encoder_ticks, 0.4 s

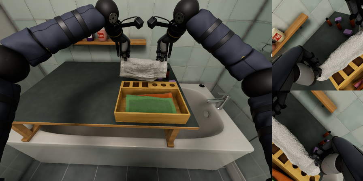R joints 97 28 -64 81 67 -93 39, 637 -126 243, -1 -1 -100, 99 15 -2, 0, tips 12 49 121, 23 59 127, 4 51 124, -13 49 122, -27 51 109. L joints 110 21 -85 74 81 -79 40, 646 54 242, -1 1 -100, -97 25 2, 0, tips 16 -46 120, 20 -62 125, 4 -61 124, -13 -56 122, -27 -58 109. Torso joints 540. Base. Head 0 40. Camera 136 0 461, 76 0 -65, 0 -100 0
3155,2366,1314,2967,2806,993,2490,0,12,49,121,23,59,127,4,51,124,-13,49,122,-27,51,109,3294,2288,1081,2886,2970,1151,2501,0,16,-46,120,20,-62,125,4,-61,124,-13,-56,122,-27,-58,109,540,0,0,2048,2047,2505

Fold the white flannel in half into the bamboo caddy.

3156,2365,1314,2965,2806,993,2489,0,19,70,109,20,37,118,4,46,121,-13,49,122,-27,52,109,3294,2287,1081,2884,2971,1151,2499,0,19,-65,110,20,-44,119,4,-54,121,-13,-56,122,-27,-58,109,540,0,0,2048,2049,2506
